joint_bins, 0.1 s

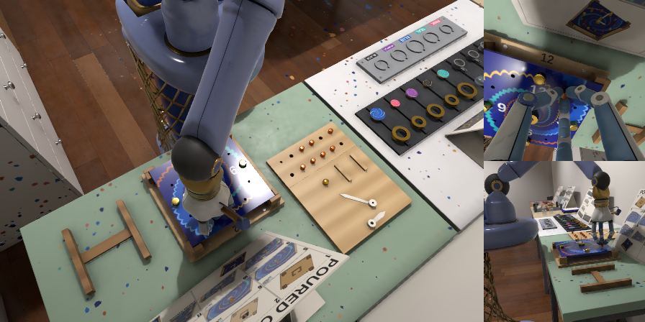R joints -6 52 -45 101 49 48 40, 487 -212 64, 0 0 -100, -22 -98 -1, 8, tips 0 -11 146, 10 6 146, -11 6 146. Torso joints 586. Base. Camera 721 -294 715, -41 29 -86, 55 83 1

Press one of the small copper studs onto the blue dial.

128 128 128 128 128 127 128 0 128 128 128 128 128 128 128 128 128 128 128 128 128
